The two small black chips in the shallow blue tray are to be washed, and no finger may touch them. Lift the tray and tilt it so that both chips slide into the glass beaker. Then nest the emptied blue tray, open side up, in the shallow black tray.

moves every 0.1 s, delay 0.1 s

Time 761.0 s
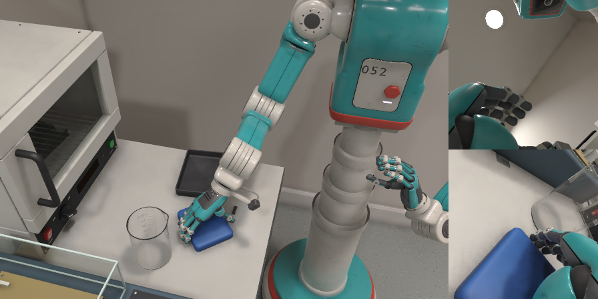C542 R493662378505600493411502454064t510482575i514580576m503580577r492581574l481578560e522634441 L567627385405483524483598504032t510490582i514448583m503448583r492448580l481446572e631633409

hold
L501499501
L501499502
L501499502
hold
L501499501
hold
Rt500502502i500496503m500494503r500495504l501495504
Rt500510506i500490507r500489507l501491507
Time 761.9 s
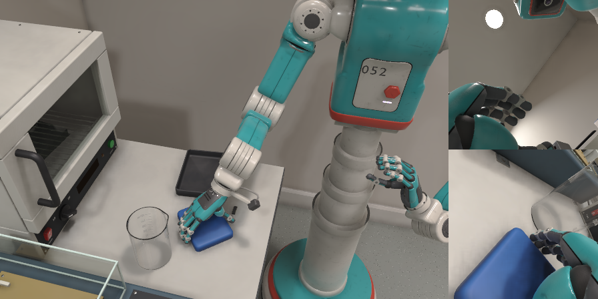C542 R493662378505600493411502454064t510482576i514579576m503579578r492580574l481577561e522634441 L567626385405483524483598504032t510490582i514448583m503448583r492448580l481446572e631633409

Rm500494503r500492505l500495504
Rt500506503i500498501m500495503r500494503l500496503
Rt500497498i500500499m500495503r500500499l500498502
Rt500506503i500493503m499500500r500498501l500496503
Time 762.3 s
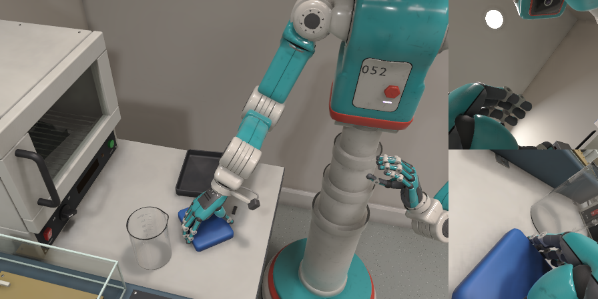C542 R493661378505600493411502454064t510484578i514576579m503574581r492574579l481571566e522634441 L567626385405483524483598504032t510490582i514448583m503448583r492448580l481446572e631633409

Rt500517506i500491504m500500499
Rt500524507i499489504m500499499r500498501
Rt500522506m500497500r500496501l500499501
Rt500517505i499491503
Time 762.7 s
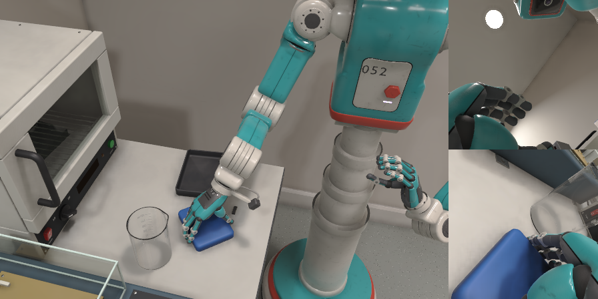C542 R493661378505600493411502454064t510486579i514575580m503574580r492574579l481568568e522634441 L568626385405483524483598504032t510490582i514448583m503448583r492448580l481446572e631633409

R500501500500501500500t500516505
R501501495500503500500
R503501490500507500500t500518506i500490504r500497501
R506501484500511500500
R509501481500514500500t502520506
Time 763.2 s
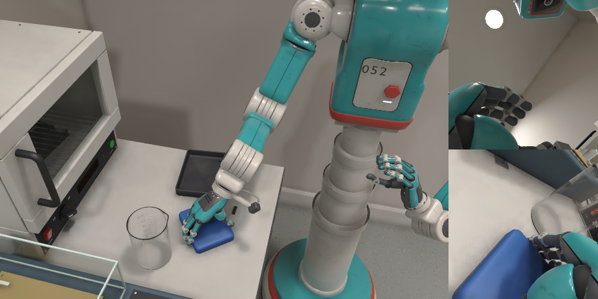C542 R494661375505600493408502461064t509485578i514575580m502574580r492573579l481569568e524634435 L567626385405483524483598504032t510490582i514448583m503448583r492448580l481446572e631633409

R512501484500515500500t503517506i500491503
R514501489500516500500e509495482
R515501493500516500500e505495486
R515501495500516500500l500501500e504495487
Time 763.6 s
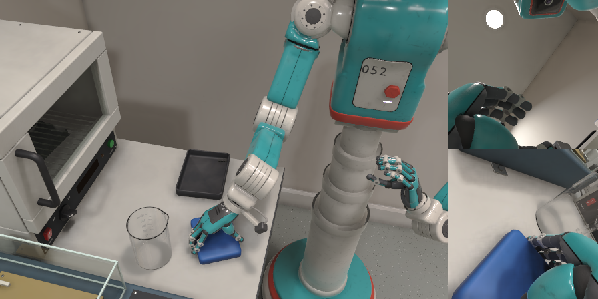C542 R499661369503600492402502482064t510485578i514576579m502574580r492573579l481568568e527632427 L567626385405483524483598504032t510490582i514448583m503448583r492448580l481446572e631633409

R515501496500516500500e506494486
R516501496500516500500e509494485
R519501496500516500500
R523501498500516500500t500517505i500491503l500499501
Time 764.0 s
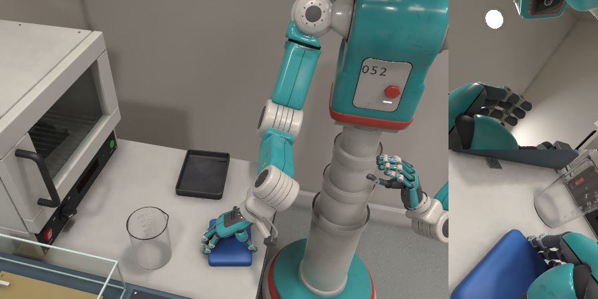C542 R505661367501600491400502504064t511485578i514576579m502574580r492573579l481568568e531630422 L567626385405483524483598504032t510490582i514448583m503448583r492448580l481446572e631633409

R527501504500514500500
R528502510500511500500
R522501513500507500500t498516505
R515501513500504499500
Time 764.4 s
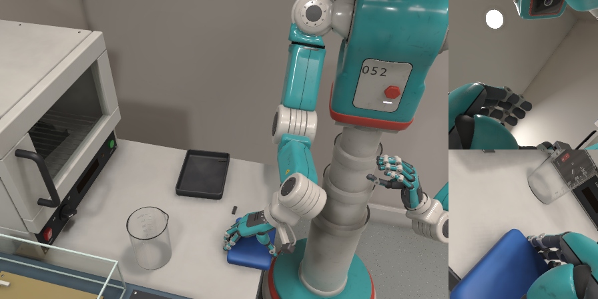C542 R515661368499600491403501522064t511486579i515576579m503574580r492573579l482568568e538631421 L568626385405483524483598504032t510490582i514448583m503448583r492448580l481446572e631633409

R507501509
hold
hold
hold
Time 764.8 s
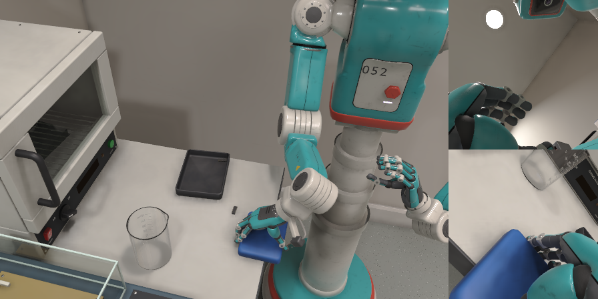C542 R518661371500600491403502525064t511485578i515575580m503573580r492573579l482568568e539632423 L568626385405483524483598504032t510490582i514448583m503448583r492448580l481446572e631633409

Rt499508503i500496502m500499500r500499500
Rt501500500i500501500m500500501r500500501
Rt500498499i500503499m500502499r500502499l500502499
R500501502t500496497i500504497m500504497r500504497l500503498
Rt499494495i500509493m500509493r500508494l499510492
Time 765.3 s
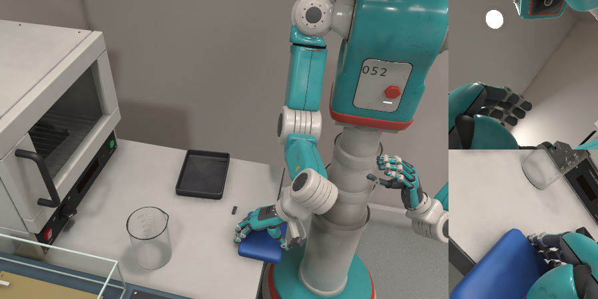C542 R518661371500600491403502525064t511483577i515578578m503575580r492575578l482569567e539632423 L568626385405483524483598504032t510490582i514448583m503448583r492448580l481446572e631633409

Rt498495496i499505496m500507496l499510491
Rt499499499i499502498m500503499r500504497
Ri499498501l500503497
Rt501502501i500498501
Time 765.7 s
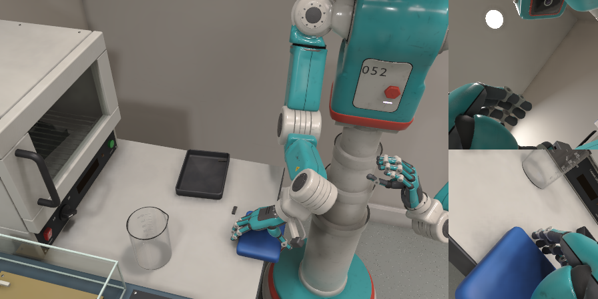C542 R518662371500600491403502525064t510480575i514581575m503581576r492581573l482577561e539632423 L568626385405483524483598504032t510490582i514448583m503448583r492448580l481446572e631633409

hold
R500498501
Rt500501500
R500495501
R501490502i500499500
R500484502
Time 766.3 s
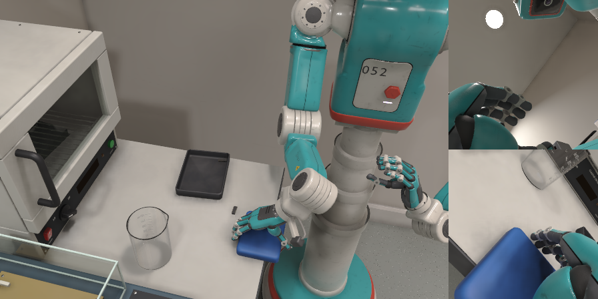C542 R518660371500600491403502525064t510482575i514581575m503581576r492581573l482577561e539632423 L568626385405483524483598504032t510490582i514448583m503448583r492448580l481446572e631633409

R500479501
R500478501
R500479501
R500484501
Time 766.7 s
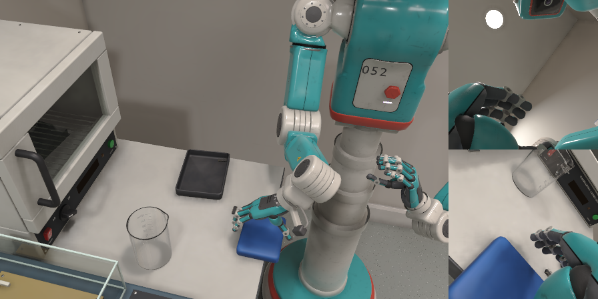C542 R518652371500600491403502525064t510482575i514580575m503581576r492581573l481577561e538631421 L568626385405483524483598504032t510490582i514448583m503448583r492448580l481446572e631633409

R500492501e503498496
Re504499498
hold
hold
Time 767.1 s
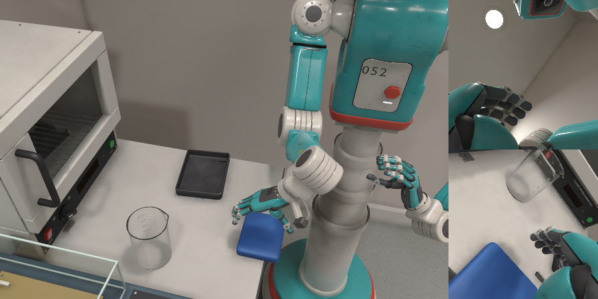C542 R518649371500600491403502525064t510482575i514580575m503581576r492581573l481578561e539631420 L568626385405483524483598504032t510490582i514448583m503448583r492448580l481446572e631633409

hold
hold
R499500502
hold
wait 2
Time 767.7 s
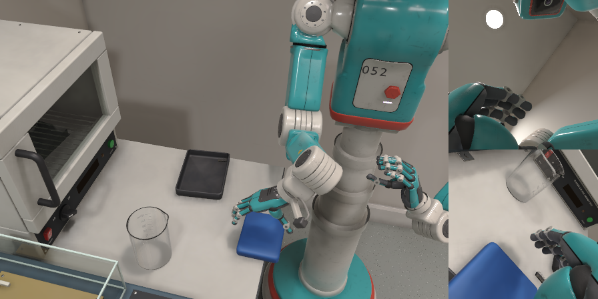C542 R517649371500600491403502525064t510482575i514580575m503581576r492581573l481578561e539631420 L568626385405483524483598504032t510490582i514448583m503448583r492448580l481446572e631633409

R494495501499496502500
R487490501497491504500
R481486501495487505500
R478483500495485505500
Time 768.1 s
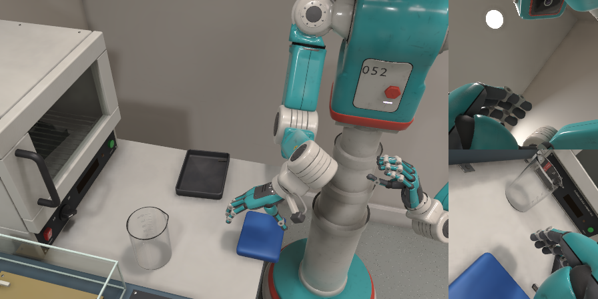C542 R513646371496599487401498514064t510482575i514580575m503581576r492581573l481578561e535631423 L568626385405483524483598504032t510490582i514448583m503448583r492448580l481446572e631633409

R478481500495483506500
R479481501494483506500
R481481501494483506500
R482481501494484506500
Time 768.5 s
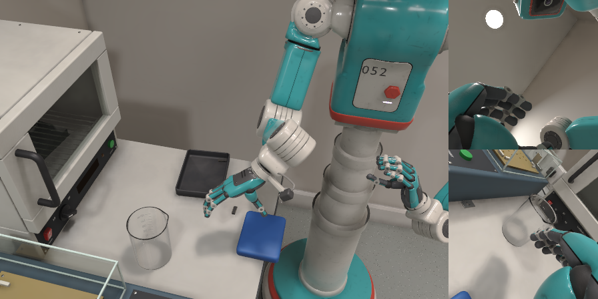C542 R503638370493597478401490489064t510482575i514580575m503581576r492581573l481578561e527632427 L567626385405483524483598504032t510490582i514448583m503448583r492448580l481446572e631633409

R484480501494483507500
R485480502494483507500
R486481503494483506500
R487480503494484506500
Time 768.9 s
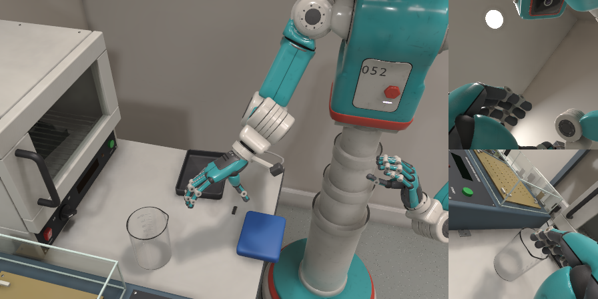C542 R497630370490594467408479467064t510482575i514580575m503581576r492581573l481578561e520631433 L567626385405483524483598504032t510490582i514448583m503448583r492448580l481446572e631633409

R489480503494484506500
R490481504494483506500
R491481506495483506500e482493516
R492481507495484506500
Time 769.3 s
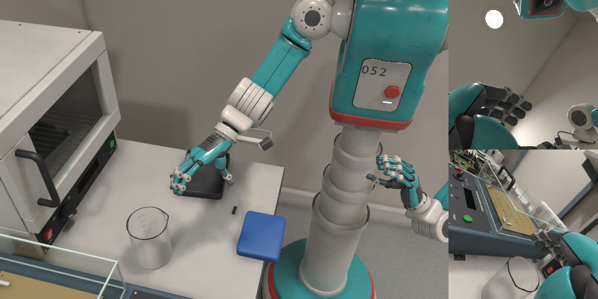C542 R492622371492590457421468448064t510482575i514580575m503581576r492581573l481578561e513629439 L567626385405483524483598504032t510490582i514448583m503448583r492448580l481446572e631633409

R494481507494484506500
R495481508494483507500
R496481510494483507500
R497482511494483506500
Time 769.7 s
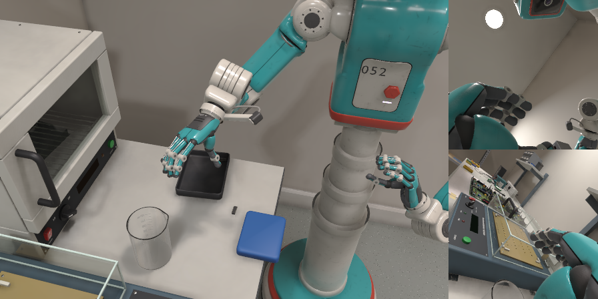C542 R489614374495585448440456434064t510482575i514580575m503581576r492581573l481578561e507626446 L567626385405483524483598504032t510490582i514448583m503448583r492448580l481446572e631633409

R498483512494483506500
R498483513494483506500
R499483514494483506500
R500484515495484506500
